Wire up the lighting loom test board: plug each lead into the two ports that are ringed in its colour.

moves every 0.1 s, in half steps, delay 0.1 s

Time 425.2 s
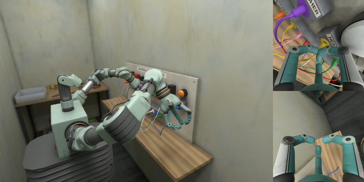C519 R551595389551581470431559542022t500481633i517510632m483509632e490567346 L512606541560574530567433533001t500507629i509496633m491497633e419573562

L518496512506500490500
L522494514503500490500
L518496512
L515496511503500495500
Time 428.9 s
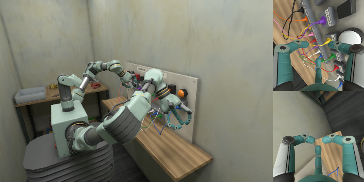C519 R551595389550581470431559542022t500481633i517510632m483509632e489567346 L490591537546576546554435554060t500538640i533481640m467481640e408556554

L433488502492464507500
L439488503492470507500
L448486503494476506500
L462488502495484504500
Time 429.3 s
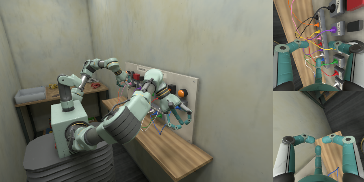C519 R551595389550581470431559542022t500481633i517510632m483509632e490567346 L479590537533580550544440567060t500538640i533481640m467481640e404552551

L474490502497488501500
hold
hold
hold
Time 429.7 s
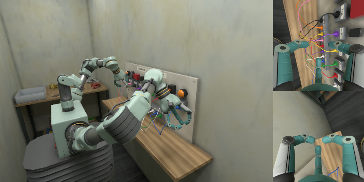C519 R551595389550581470431559542022t500481633i517510632m483509632e490567346 L476589538530581550541441570060t500538640i533481640m467481640e403551551

hold
hold
hold
hold
